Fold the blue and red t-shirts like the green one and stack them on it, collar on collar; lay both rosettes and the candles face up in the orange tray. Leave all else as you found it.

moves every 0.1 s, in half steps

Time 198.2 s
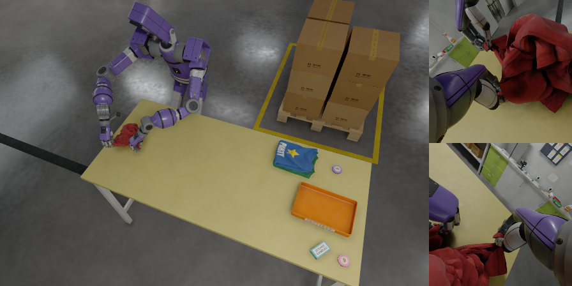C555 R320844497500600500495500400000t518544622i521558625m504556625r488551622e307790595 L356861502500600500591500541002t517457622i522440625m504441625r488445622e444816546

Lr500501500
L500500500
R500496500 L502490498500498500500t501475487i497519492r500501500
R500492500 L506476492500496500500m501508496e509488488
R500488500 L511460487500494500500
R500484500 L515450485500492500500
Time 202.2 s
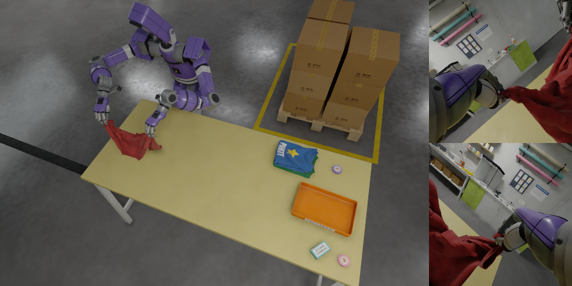C555 R329794499496594466489466407000t518545622i521559626m504554624r488550622e299775603 L397794476480594472555534576001t516457622i522440626m504441626r488448622e476799537

R500492500 L506492498
R500482502 L512482495
R498470502 L520470493500498502500
R498462504498502500500 L529464492
R498458504 L529458490500496502500
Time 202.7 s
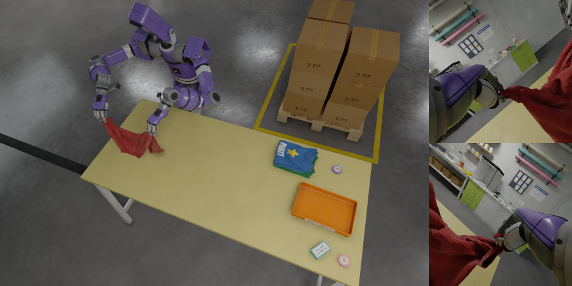C555 R328788500496594466488465407000t518545622i521559626m504554624r488550622e299773603 L402789474480594472554535576001t516457622i522440626m504441626r488448622e477796536

R498458504 L527456490
R496456502498502500500 L527458490498498500500
R498456502 L527456490498498500500
R498456504e502474496 L525456491
R498452504498502502500e502472496 L523454491498498502500
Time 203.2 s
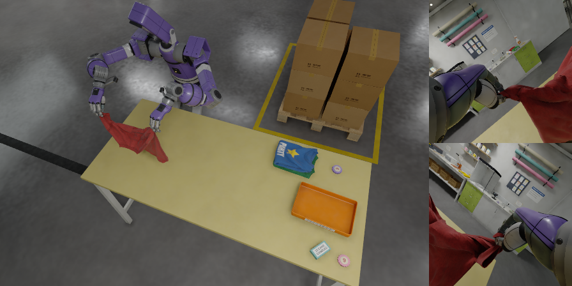C555 R328777501495593465487464408000t518545622i521559626m504554624r488550622e299768602 L408777472480593471552536577001t516457622i522439626m504441626r488448622e479790535

R496454504e502476498 L522454493
R498454504e504480494 L520452493498496500500
R498450504498502500500e504476496 L520450493
R498454504e504476496 L516454493498498502500
R496450504498502500500 L516450495498498502500
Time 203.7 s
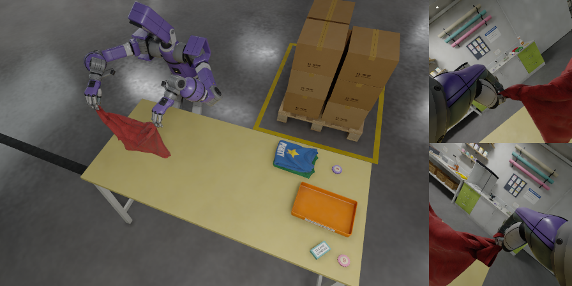C555 R327765502494593463486463408000t518545622i521559626m504554624r488550622e300762601 L414764470480593469551538578001t516456622i522439626m504441626r488448622e479783533

R498452502 L514452495
R498450502498502502500 L514448495498498502500
R498452504498502502500 L512452495
R496448504 L512450495498498502500
R498450504498502500500 L512450497498498500500
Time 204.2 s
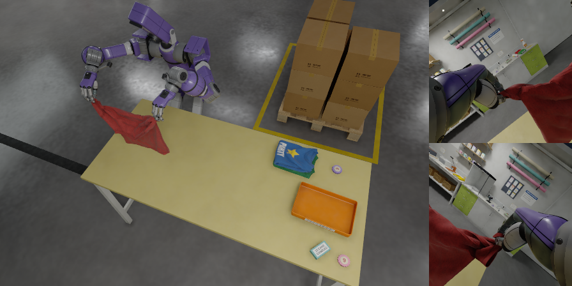C555 R326752502493592462485461409000t518545622i521559626m504554624r488550622e302756599 L417752468479592467549539578001t516456622i522439626m504441626r488448622e476775531

R498450504496502500500 L512450497498498500500
R498450504 L510450497498498502500
R498448504498502502500 L508448496496498502500
R498448502498502502500e512468497 L508448496
R498450502e512468499 L508450498
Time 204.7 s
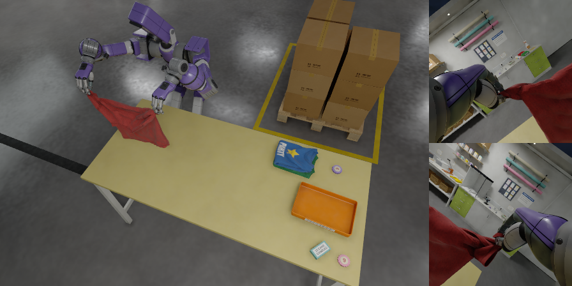C555 R326739503492591460484459410000t518545622i521559626m504554624r488550622e305749598 L420738467479591465548541578001t516456622i522439626m504441626r488448622e474765531

R496448504496502500500 L506450498498498502500
R498460504 L504460498
R498468502 L502468500
R500486500 L502486500
L500494500498500500500
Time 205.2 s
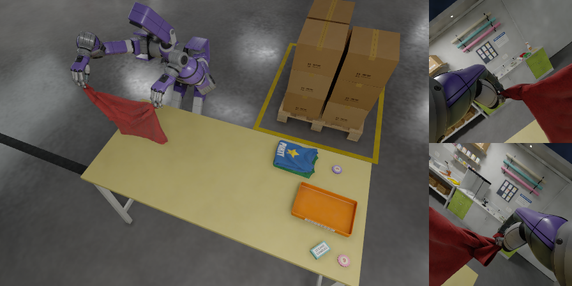C555 R325729504492591459483458411000t518545622i521559626m504554624r488550622e308744597 L421729467478591464547542578001t516456622i522439626m504441626r488448622e471758531

hold
L500500500
hold
hold
hold
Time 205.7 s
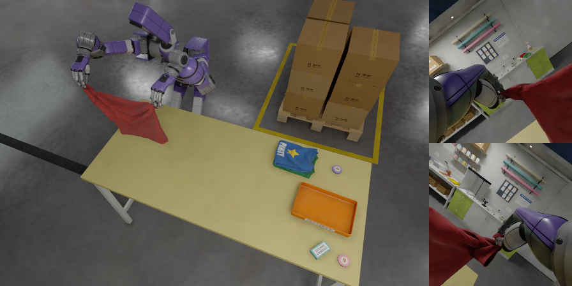C555 R325729504492591459483458411000t518545622i521559626m504554624r488550622e308744597 L421729467479591464547542578001t516456622i522439626m504441626r488448622e471758531

hold
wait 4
R494502492 L497504490
R489506479498502500500 L491508479500498502500
R484514467 L484514467498498502500
R482520459498502502500 L480518459498498502500
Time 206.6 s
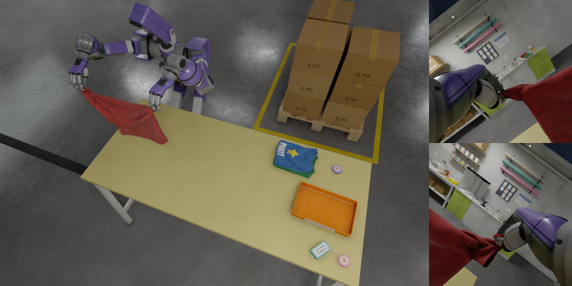C555 R323731499492590458482457411000t518545622i521559626m504554624r488550622e309744595 L419731462478590463546543578001t516456622i522439626m504441626r488448622e469759530

R480524457496502502500 L481522455498496502500
R481526455 L480526457496496502500
R480528459496502500500 L482528459
R482530461496504502500 L482532461496498502500
R484534465 L484536465e494514498
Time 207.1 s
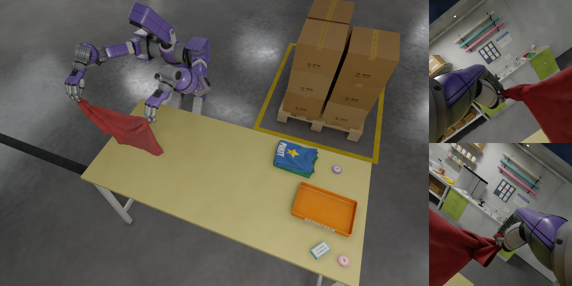C555 R318738488490589456481455413000t518545622i521559626m504554624r488550622e311748591 L413739451478589460543545578001t515456622i522439626m504441626r488448622e464761529

R486540467496502502500 L486540467496498502500
R488544469 L490542469
R490548473496500500500 L490546473498500502500
R491548477 L491546477498500502500
R493548482e494520502 L493550482496500502500
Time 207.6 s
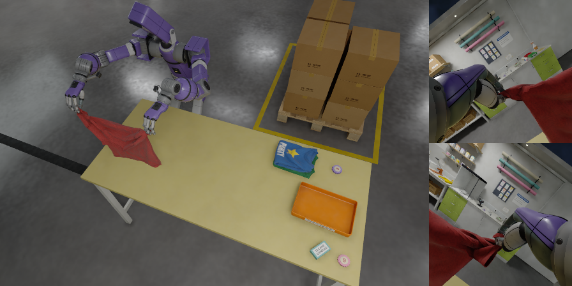C555 R315750480489588454480452414000t518545622i521559626m504554624r488550622e311755588 L411750444477588458543548577001t515456622i522439626m504441626r488448622e464767529

R495550486498500502500 L495552486
R495550488496500502500 L497550488498500502500
R495552490 L497550490498500502500
R494552492498500500500 L496552492
R498542496 L496544496
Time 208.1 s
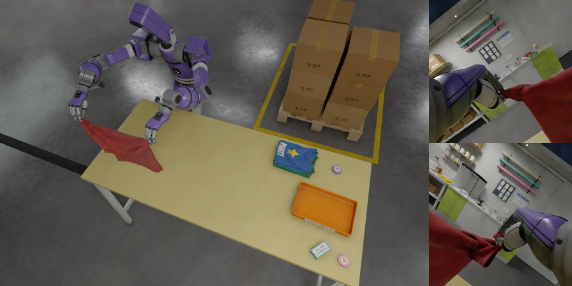C555 R314764477489587452481450415000t518545622i521559626m504554624r488550622e309762589 L410764441476587457542549576001t515456622i522439626m504441626r488448622e465777529

R500532500 L500532500
R504524508 L504524508
R507524518 L507522516
R510528529 L510528529
R514534537 L514534537
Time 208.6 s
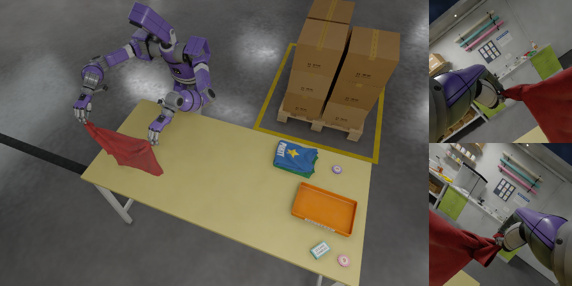C555 R315771482489587452481450415000t518545622i521559626m504554624r488550622e306767593 L411771445476587457542550576001t515456622i522439626m504441626r488448622e470783531

R516540541 L518540541e547538519
R516540543 L518540541e547534521
R516540541502500500500 L516540541e543530523
R514540541 L514540541502500500500
R516542541504500498500 L516542541
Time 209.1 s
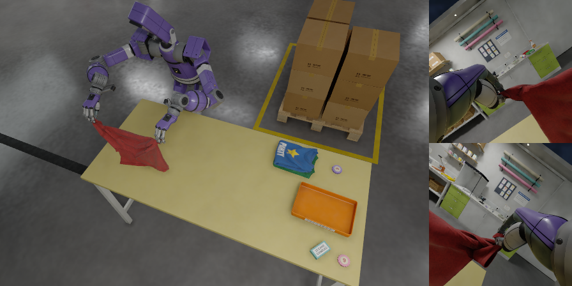C555 R319781493489587452481451415000t518545622i521559626m504554624r488550622e300773601 L415781456476587457542549576001t515456622i522439626m504441626r488448622e481793537

R516540541 L516540541504500498500
R516540541 L516540541
R514538539502500500500e484512531 L514538541
R516542541504500500500e486510529 L516542541502500498500
R516538541 L516540539504500498500
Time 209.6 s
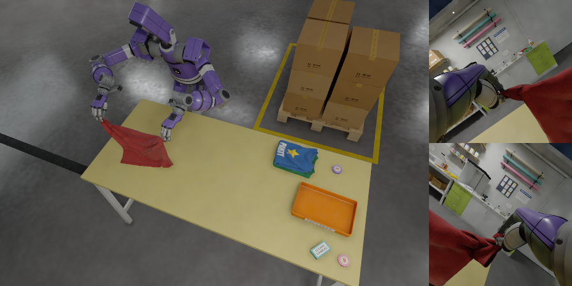C555 R324792503489588454480453414000t518545622i521559626m504554624r488550622e296778609 L419792467477588458542548577001t515456622i522439626m504441626r488448622e491800544

R516540541504500498500 L516540539
R516542539506500498500 L516540541504502498500
R516540539506500498500 L516538539506500496500
R516540541506500498500 L516540539506500496500
R516540541506500498500 L514542541506500496500
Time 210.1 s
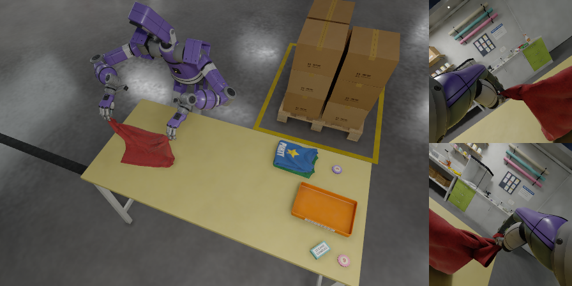C555 R328803514490590458480456412000t518545622i521559626m504554624r488550622e294782616 L424803477479590462544544579001t515456622i522439626m504441626r488448622e500803551

R514540539508500498500 L514540541508500496500
R516540539508500498500 L516540541508500496500
R516542539510500499500e493504522 L516540539508500496500
R514540539510500499500 L516540539508500496500
R514540539510500497500 L516540539508500494500
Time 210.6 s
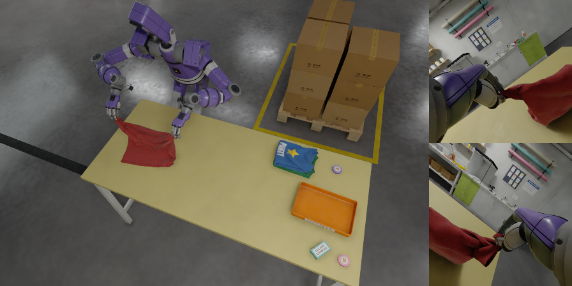C555 R332813525491593465479464409000t518545622i521559626m504554624r488550622e292784622 L428813488482593468545537582001t515456622i522439626m504441626r488448622e508803559

R516542541510500497500 L516542541508500494500
R516540539508500498500 L514540539508500494500
R516540539510500499500 L514540539508500496500
R514540539510500499500 L514540539508500496500e527484524
R516540539510500497500 L516540539508500494500e525482521
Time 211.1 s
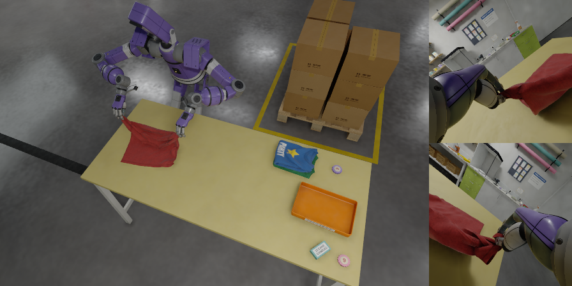C555 R336824535493596472478472407000t518545622i521559626m504554624r488550622e292787627 L432824499486596474546529584001t515457623i522440626m504441626r488448622e514801566

R516540539508500498500 L516540539508500494500
R516542541508500498500 L514542541508500496500
R516540541508500498500 L514540539508500496500
R514540539508500498500 L516540539508500494500
R514540539510500499500 L516542539508500494500
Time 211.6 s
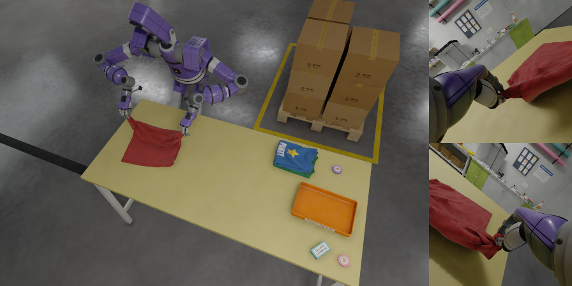C555 R340835546495598479478479405000t518545622i521559626m504554624r488550622e292790631 L436835509490598481547521586001t515457623i522440626m504441626r488448622e520798572

R514542539510500499500e499504512 L514542539508500496500
R516542539508500496500 L516542539508500496500
R516540539508500496500 L516540541508500494500
R516542539510500499500 L514540541508500494500
R516542539510500499500 L516542539508500494500t504473486
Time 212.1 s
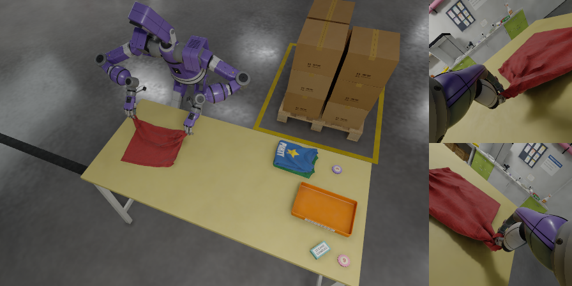C555 R344846557497599487478487403000t518545622i521559626m504554624r488550622e292793635 L440846520494599488548513587001t515457623i522440626m504441626r488448622e524795577

R516540537508500498500 L516542539508500496500
R514540539508500498500 L514540539508500496500
R514540539508500498500 L514538537508500496500
R512534531508500498500 L512532531508500496500
R509524523506500498500 L509524523506500496500
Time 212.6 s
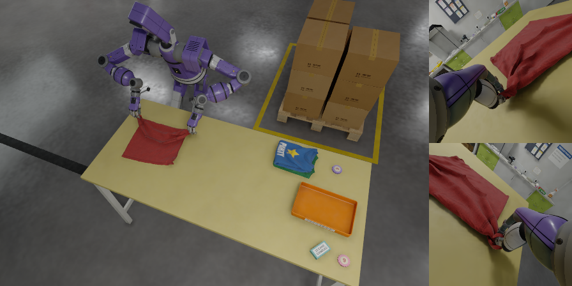C555 R348855566498600494478494403000t518545622i521559626m504554624r488550622e294797638 L443855529497600495548506588001t515457623i522440626m504441625r488448622e526793580

R503512510 L503514512
R502504504
hold
hold
Ri498479491m501493497
Rt500517493i499484494m501495498r500502500 Lt502480491i499517493m500508496r500499500
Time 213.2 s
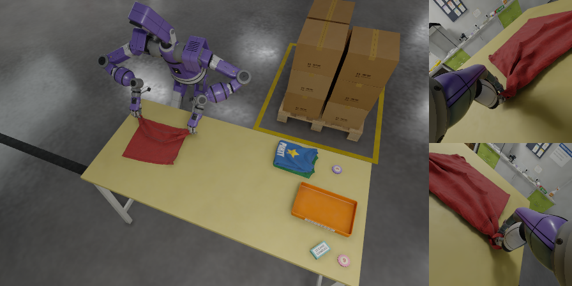C555 R348856567499600495477495403000t517545622i520559626m504554624r488550622e294797638 L444856530498600496548505588001t515457623i522440626m504441625r488448622e526794581

Rt499502499i501493497m500501500r500506500 L502498500t501496498i499508497m500503498r500495500
Rt498491502i502499499m500505501r500507500 Lt500507501i499501499m500500499r500493500
Rt496489502i500500499r500507500 Lt500508501m500499500
Rt497490502i500502500m500504501 Lt500507502m500499501
Rt499493501i500503500m500504500r500504500 Lt500507501i500497500m500497501r500496500
